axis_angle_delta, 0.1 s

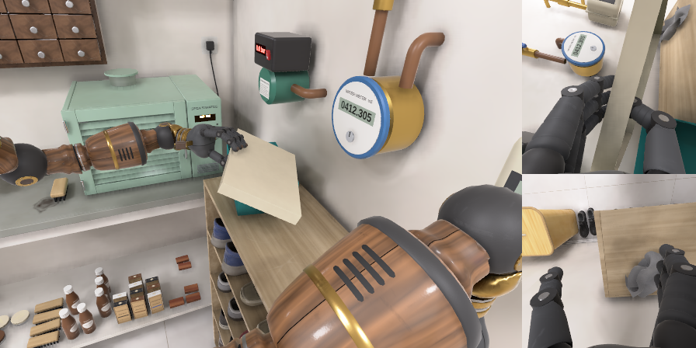R 699 -237 1114, 0 0 -100, 0 100 0, 126, tips 0 -75 145, 23 74 147, 0 74 147, -23 74 147. L 669 338 1179, 66 -75 10, -5 -17 -98, 0, tips 0 17 142, 23 2 145, 0 1 144, -23 3 144. Camera 428 -353 1518, 35 79 -50, 92 -39 3

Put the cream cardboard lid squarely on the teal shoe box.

right position: 0.0 0.0 0.0
left position: 0.5 4.3 -0.2; rotation: -0.11 -0.20 0.97 2.7; thumb: 0.0 -2.0 -0.9; index: 0.0 1.5 -0.9; middle: 0.0 1.0 -0.5; ring: 0.0 1.3 -0.7
